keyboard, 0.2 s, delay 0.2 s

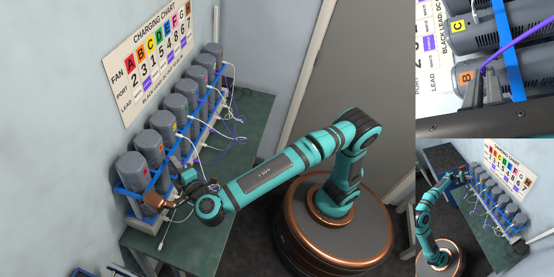R -120 737 542, -56 0 83, 0 100 0, 7. Camera 1833, 0 75 66, 100 0 0

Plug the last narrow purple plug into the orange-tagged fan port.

> a2 w1 x7
